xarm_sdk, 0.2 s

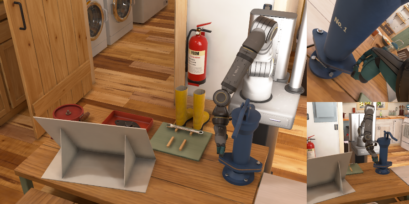R 506 -34 81, -3 10 -99, 99 10 -2, 3, tips 15 28 90, 15 49 91, 6 37 53. Base. Camera 1646 207 1035, -77 -36 -53, -41 91 -2
arm.set_servo_cartesian([506.2, -34.3, 80.9, -178.9, -6.0, 95.9])
arm.set_gripper_position(26)
arm.move_thumb(14.8, 28.0, 90.2)
arm.move_index(15.3, 48.7, 91.4)
arm.move_middle(5.5, 37.4, 52.9)
base.move(0.0, 0.0, 0.0)

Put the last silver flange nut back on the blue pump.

arm.set_servo_cartesian([506.0, -34.4, 77.4, -179.2, -9.1, 86.9])
arm.set_gripper_position(0)
arm.move_thumb(15.4, 34.8, 88.0)
arm.move_index(17.2, 40.8, 87.5)
arm.move_middle(5.5, 37.5, 52.8)
